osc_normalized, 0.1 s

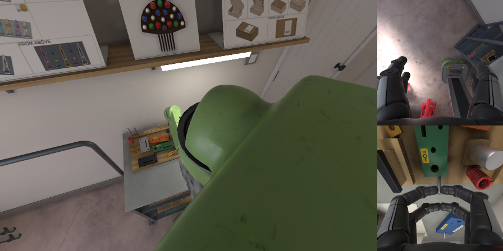R 357 -528 883, -16 -17 -97, 74 -67 0, 2, tips 18 -10 131, 18 8 131, -18 6 129, -18 -6 129. L 595 283 1074, 0 0 -100, 0 -100 0, 126, tips 18 74 147, 18 -74 147, -18 -74 147, -18 74 147. Base. Head -61 51. Camera 71 -68 1667, 30 -55 -78, -88 -48 0

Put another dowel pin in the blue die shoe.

[0.002, 0.002, -0.004, 0.025, -0.025, 0.001, 1.00, 0.000, -0.011, 0.007, 0.000, 0.012, 0.007, 0.000, 0.013, 0.011, 0.000, -0.013, 0.011, 0.000, 0.000, 0.000, 0.000, 0.000, 0.000, -1.00, 0.000, 0.000, 0.000, 0.000, 0.000, 0.000, 0.000, 0.000, 0.000, 0.000, 0.000, 0.000, 0.000, 0.000, 0.000, 0.000, 0.000]
